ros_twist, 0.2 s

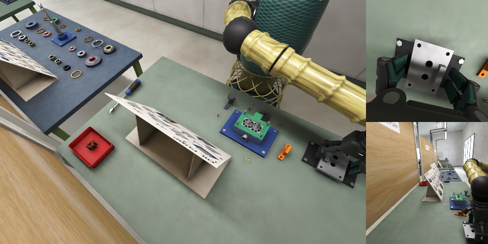R 720 337 37, 0 1 -100, -20 -98 -1, 94. Base. Camera 1121 -19 674, -44 -29 -85, -43 90 -8

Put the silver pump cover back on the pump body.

twist: {linear: {x: 0.000, y: 0.000, z: -0.023}, angular: {x: 0.00, y: 0.00, z: 0.00}}
gripper: {position: 0.094}
cmd_vel: {linear: {x: 0.000, y: 0.000}, angular: {z: 0.00}}
